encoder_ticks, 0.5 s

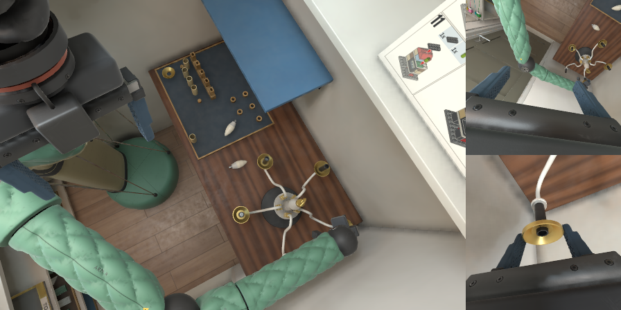R joints 71 47 -82 65 76 -49 11, 1032 -484 242, 48 9 -87, -17 99 1, 65. L joints 124 2 -71 91 126 -89 43, 464 -316 932, -6 -28 -96, 83 51 -20, 110. Torso joints 916. Base. Camera 601 -400 1215, 5 24 -97, 99 -11 2
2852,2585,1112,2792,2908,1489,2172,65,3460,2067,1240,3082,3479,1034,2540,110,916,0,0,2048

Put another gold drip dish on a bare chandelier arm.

2840,2579,1114,2779,2907,1501,2166,60,3460,2066,1240,3081,3478,1034,2539,110,916,0,0,2048
